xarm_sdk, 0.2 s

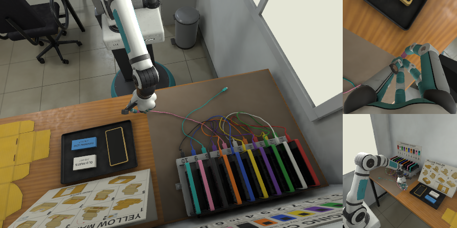R 571 45 870, 0 -20 -98, -95 30 -6, 0, tips 0 -2 148, 32 -11 146, 7 9 146, -4 8 151, -11 -1 152. Base. Camera 920 128 1599, -39 5 -92, 18 98 -2
arm.set_servo_cartesian([570.7, 45.1, 870.5, -176.5, -11.3, -108.2])
arm.set_gripper_position(0)
arm.move_thumb(0.0, -1.6, 148.1)
arm.move_index(32.0, -11.4, 146.0)
arm.move_middle(6.8, 9.0, 146.5)
arm.move_ring(-3.7, 8.2, 151.2)
arm.move_little(-10.5, -1.2, 151.8)
base.move(0.0, 0.0, 0.0)

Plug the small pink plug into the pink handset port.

arm.set_servo_cartesian([570.7, 46.9, 863.4, -176.8, -9.3, -109.7])
arm.move_thumb(0.0, 9.9, 142.2)
arm.move_index(22.0, -7.0, 142.2)
arm.move_middle(0.0, -0.5, 139.5)
arm.move_ring(6.8, -9.5, 140.8)
arm.move_little(10.4, 3.0, 140.5)
base.move(0.0, 0.2, 0.0)
